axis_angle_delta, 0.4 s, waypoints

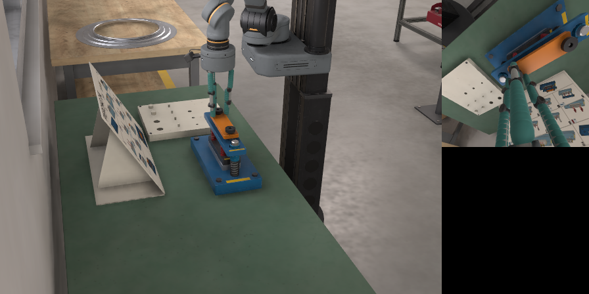R 345 427 164, 0 0 -100, -25 97 0, 37. Base. Camera 643 1928 879, -18 -86 -48, -98 20 1

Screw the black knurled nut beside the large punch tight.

position: 0.0 0.1 0.0; rotation: -0.23 0.11 0.97 0.6; gripper: 2.4
base: 0.0 0.0 0.0
